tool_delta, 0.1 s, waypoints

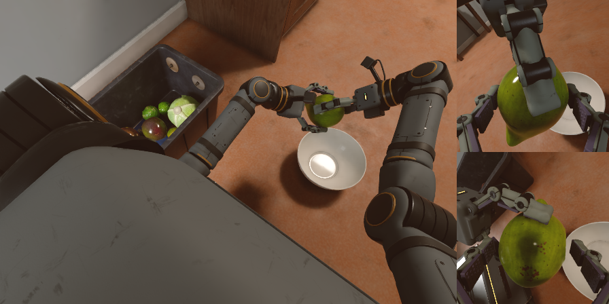R 271 566 374, -63 75 18, 76 57 31, 106. L 274 568 375, 92 39 1, -17 42 -89, 91. Camera 911, 0 91 40, 100 0 0

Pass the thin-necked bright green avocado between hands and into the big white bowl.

R500500499500500500482 L501500499500500500496
